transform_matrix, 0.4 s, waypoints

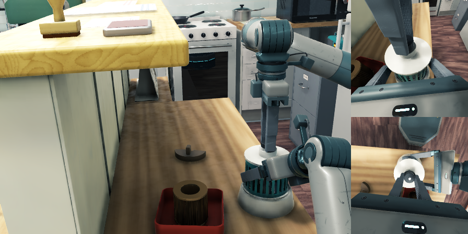R 488 -74 173, 0 1 -100, -1 100 1, 34. L 490 -78 86, 25 -77 -58, -95 -31 0, 106. Camera 694 722 562, 2 -93 -36, -100 -1 -5
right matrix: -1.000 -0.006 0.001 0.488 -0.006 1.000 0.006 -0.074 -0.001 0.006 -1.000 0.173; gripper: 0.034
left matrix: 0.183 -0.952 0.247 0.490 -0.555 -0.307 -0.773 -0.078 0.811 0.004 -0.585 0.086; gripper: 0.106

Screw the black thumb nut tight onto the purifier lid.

right matrix: -0.507 0.862 0.005 0.488 0.862 0.507 0.003 -0.073 0.000 0.005 -1.000 0.173; gripper: 0.023
left gripper: 0.101
